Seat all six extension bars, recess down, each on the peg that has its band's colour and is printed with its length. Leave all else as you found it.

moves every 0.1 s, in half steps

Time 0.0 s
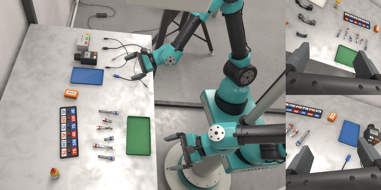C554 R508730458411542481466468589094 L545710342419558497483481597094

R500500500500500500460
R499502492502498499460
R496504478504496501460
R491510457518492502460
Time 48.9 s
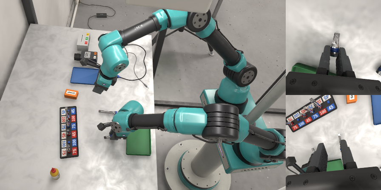C554 R474720418465594499509505599031 L495764384466593488482506598016

L499452503462498531500
L498454507460500538500
L498454511462502541500
L500454517468506546500
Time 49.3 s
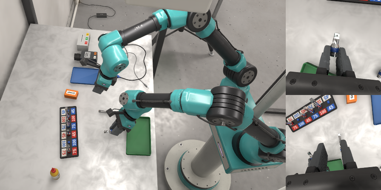C554 R474720418465594499509505599031 L495754385443574464477527593016

L500454523473512548500
L495456527482518551500
L488460532489524553500
R502500493 L478468533499528549500
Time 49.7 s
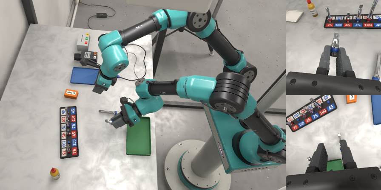C554 R474720418465594499509505599031 L493744390416542465478531592016

R503500484500498500500 L472476534507530549500
R506500468501496502500 L465484532514534546500
R505500456499494503500 L462492531521538541500
R506500447499492503500 L461498529528540537500
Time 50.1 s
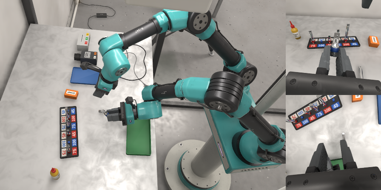C554 R475720412464593498506505600031 L486740397401512491493516598016

R508500450501492502500 L463500526530540530500
R506500464 L471500519522528520500
R503500480500498500500 L479502512512514510500
R501500491 L488502507
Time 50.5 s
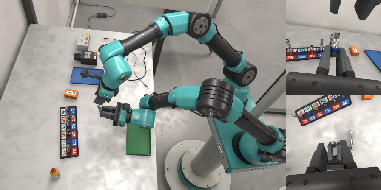C554 R476720404463593496502505600031 L479740402401496513513501599016

hold
hold
hold
R496514499499498498500
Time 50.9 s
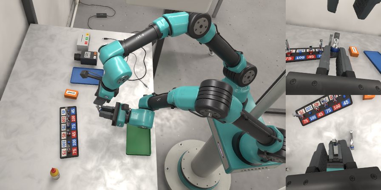C554 R476720403463593496502505600031 L479740402401496513513500599016

R489528500497498497500
R485542499496500495500
R482546498498500494500
R486540497499498496500
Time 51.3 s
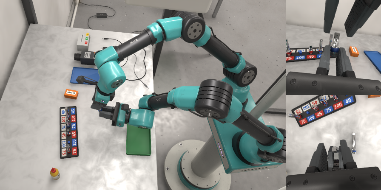C554 R473730403467594494501507600031 L479740402401496513513500599016

R491524499
R496514499
R497508499
hold
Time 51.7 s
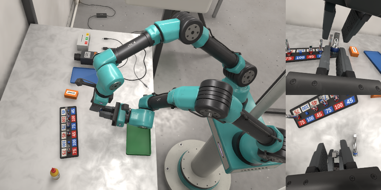C554 R472732403467594494501507600031 L479740402401496513513500599016

R500500500500500500470
hold
hold
hold
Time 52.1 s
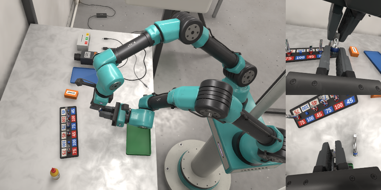C554 R472732403467594494501507600012 L479740402401496513513500599016

hold
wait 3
L500500500501502502514
hold
L500500500500500500500
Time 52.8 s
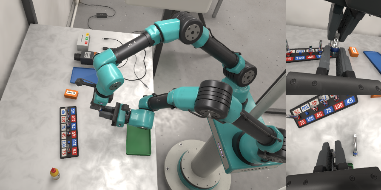C554 R472732403467594494501507600011 L479740402401495514514500599016

hold
hold
hold
hold
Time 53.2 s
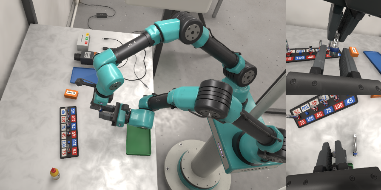C554 R472732403467594494501507600011 L479740402401495514514500599030

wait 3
R495502504 L502500499
R488508507 L506500500
R476518515498496507500 L512500498
R462526524497490514500 L518502498
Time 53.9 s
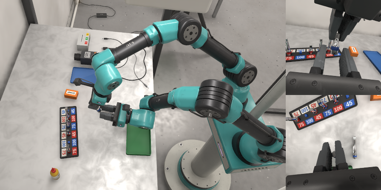C554 R469734404465593493500507600011 L480740402401495514514500599030

R443538536497484520500 L523502498
R431546540496478525500 L526500497
R426548542496476531500 L530500495499502496500
R423548540498478535500 L535502496497504492500
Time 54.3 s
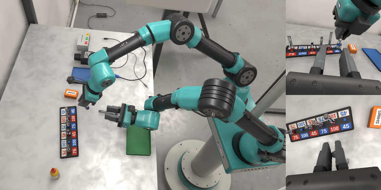C554 R455743413450586485484508598011 L486740401401496514514501599030

R422548530502478535500 L539504496497504491500
R426544518503480533500 L539504496497504491500
R438538505501488525500 L539504496497506491500
R454528495499496515500 L537504495497506491500
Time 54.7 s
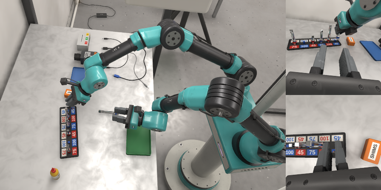C554 R439753417435573478470501595011 L494741400402503518518502598030

R472516493501498508500 L526502497499502492500
R485508495 L515502499
L506500500499502498500
hold
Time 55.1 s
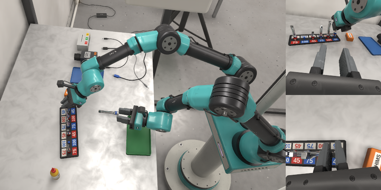C554 R435755416433571478469500595011 L498742400402507519519502598030

hold
R500500500
hold
R501502502
R499504503499500503500
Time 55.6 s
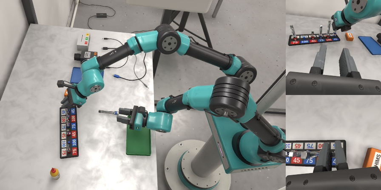C554 R435756417432570478469500595011 L498742400402508520520502598030

R499506503
R500506500
R500504500
R500506500
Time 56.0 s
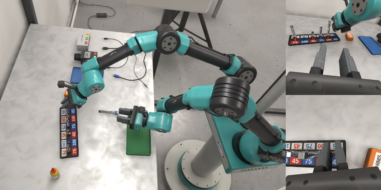C554 R435757417432570478469500595011 L498742400402508520520502598030

R500506500
R500506500
hold
R500502500
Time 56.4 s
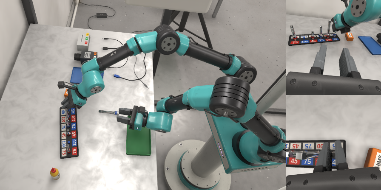C554 R435758417432570478469500595011 L498742400402508520520502598030

hold
hold
R500506500
R500510500
R500510500
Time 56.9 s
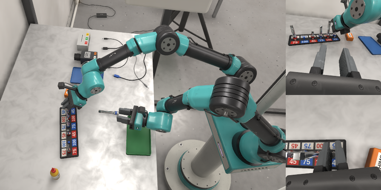C554 R435759417432570478469500595011 L498742400402508520520502598030

R500508500
hold
hold
R500502500500500500513
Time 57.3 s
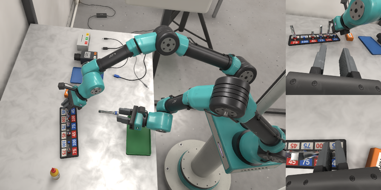C554 R435760417432570478469500595011 L498742400402508520520502598030

hold
hold
hold
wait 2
R503494501
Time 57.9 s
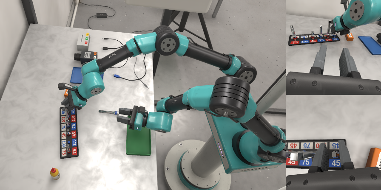C554 R435760417432570478469500595024 L498742400402508520520502598030

R510486505
R526474508502502493500
R544464510500506483500
R567468510500514466500
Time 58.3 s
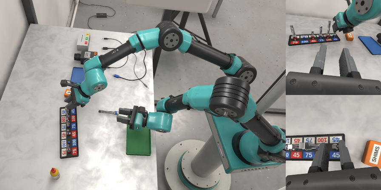C554 R441755418435574479471502596024 L498742400402508520520502598030

R584484508503520450504
R589492506506522445500
R592500507507522442500
R594506507509524442500
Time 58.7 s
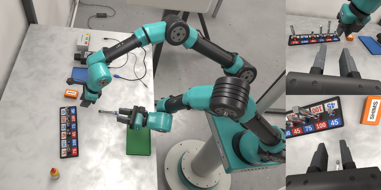C554 R460753420466594489488507599028 L498742400402508520520502598030

R589512504509524443500
R572526504510520450500
R550540503510516458500
R526538501507510472500
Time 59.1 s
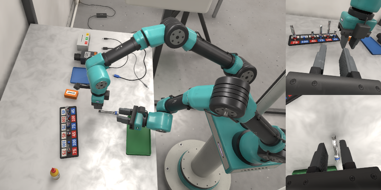C554 R476758421502600498505501600028 L498742400402508520520502598030

R509526501502504489500
R503514501
hold
hold
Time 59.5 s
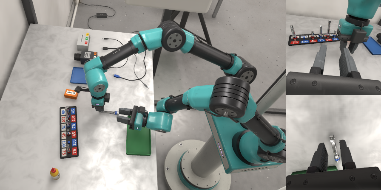C554 R477761421507600499507500600028 L498742400402508520520502598030

hold
R499512498
R501524497
R503534497
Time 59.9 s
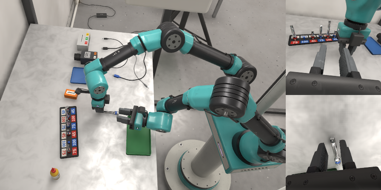C554 R477765420507600499507500600028 L498742400402508520520502598030

R501536497500502500500
R500530500
R502520499
R502512499
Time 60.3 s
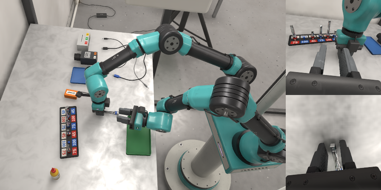C554 R477771420507600499508500600028 L498742400402508520520502598030

R500506500
hold
R500500500500500500472
hold
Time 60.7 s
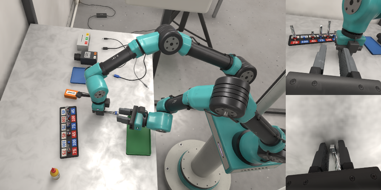C554 R477771420507600499508500600023 L498742400402508520520502598030

hold
hold
hold
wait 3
R500494500 L504498499
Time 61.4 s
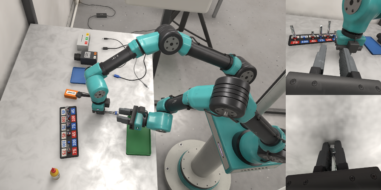C554 R477771420507600499508500600012 L498742400402508520520502598030

R500484500503500501500 L514494497
R497464499509502507500 L531486493499502498500
R495450498518504519500 L547478489499504496500
R491450493529504532500 L563470486499504496500
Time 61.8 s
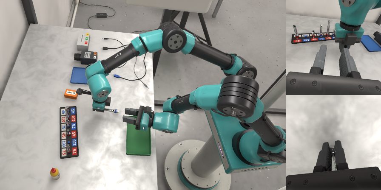C554 R476763420496600509511491599012 L507738398403509521522502598030

R488456485538506541500 L575466484498504494500
R485464476538506546500 L580464480496506495500
R483464470534502552500 L582462481497506497500
R484468467529498556500 L579464482499506498500
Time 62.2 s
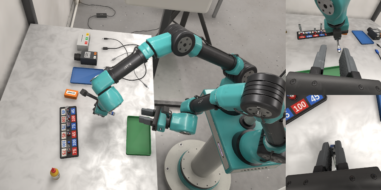C554 R473756415463586535521471594012 L525730394404513525526504597030

R485466463525494559500 L581464482499506498500
R483470459518490557500 L575466484
R486470454512484557500 L573466484498504501500
R484470450507478555500 L551476488
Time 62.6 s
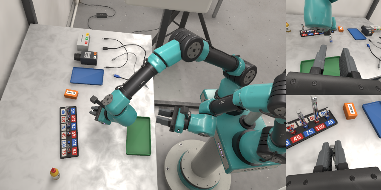C554 R470749406428557538525470592012 L541723390405513528529504596030

R485468448503472554500 L529484492500502500500
R485472446495466551500 L510494498
R486472443490462548500
R485476440483456542500
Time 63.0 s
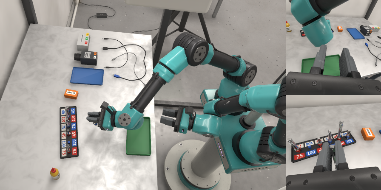C554 R466743394405527515510482598012 L543721389405514528529504596030

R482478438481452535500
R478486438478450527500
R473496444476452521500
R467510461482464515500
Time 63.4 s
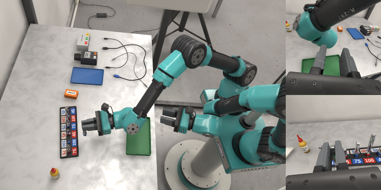C554 R460740381403507478477497597012 L543721389405514528529504596030

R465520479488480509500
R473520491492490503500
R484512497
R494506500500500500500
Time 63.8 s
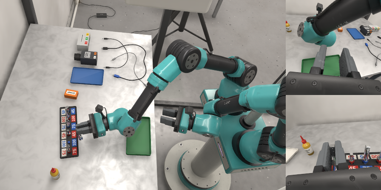C554 R455743379404504471471501596012 L543721389405514528529504596030

hold
hold
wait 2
R496500499501500502500
R491500499499500503500
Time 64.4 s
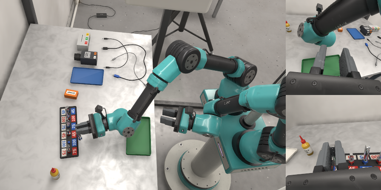C554 R455743379404503471471500596012 L543721389405514528529504596030

R484502497498500505500
R476502494498500507500
R476506492498500507500
R476504492499500509500
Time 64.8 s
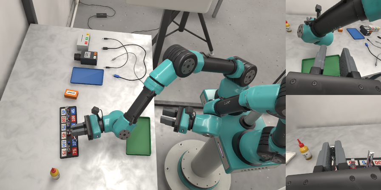C554 R450744378404498471471500596012 L543721389405514528529504596030

R474502492499500509500
R476504494498500507500
R483502495498500505500
R490502497
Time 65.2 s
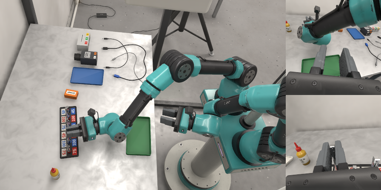C554 R446745377404493471471500596012 L543721389405514528529504596030

R496500499499502503500
hold
hold
hold
R499498498500498500500
